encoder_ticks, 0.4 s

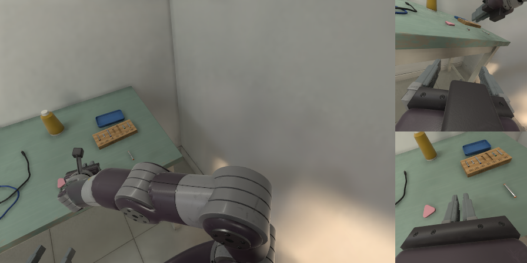R joints -39 14 82 34 -84 39 -66, 570 50 855, 82 -14 -56, -17 -99 0, 13. L joints 48 56 43 97 -85 -83 -10, 393 227 757, 77 -63 -13, -62 -78 12, 94. Torso joints 604. Camera 9 -41 1480, 58 -37 -73, -54 -84 0
1599,2210,2980,2437,1095,2493,1302,13,2592,2683,2539,3157,1081,1098,1938,94,604

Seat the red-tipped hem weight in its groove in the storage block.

1528,2221,2993,2440,1124,2568,1359,13,2591,2682,2539,3158,1082,1098,1938,94,604
